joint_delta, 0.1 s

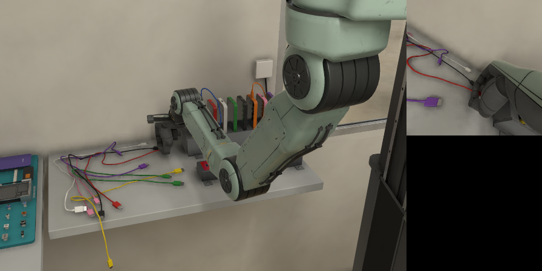R joints 67 31 74 2 -66 8, 390 -639 856, 13 2 -99, 29 -96 2, 0, tips 23 49 128, 26 62 130, 8 54 76, -14 52 67. Torso joints 645. Camera 285 672 1612, -2 -88 -47, -100 2 -1

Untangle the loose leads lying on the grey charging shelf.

R499500490499500500500t505529479i506473478m500500500r500500500
